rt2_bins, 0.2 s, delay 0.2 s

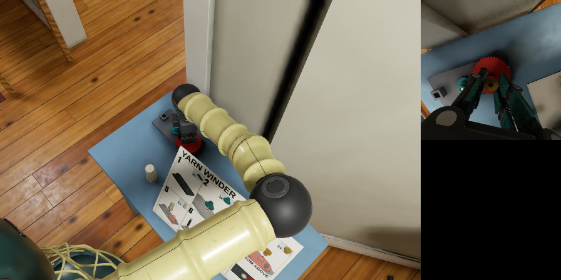R 731 -68 74, 0 0 -100, -72 -70 0, 24. Camera 298 -434 1167, 38 24 -89, 59 -80 4

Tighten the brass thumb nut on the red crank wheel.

0 128 128 128 127 129 50 227
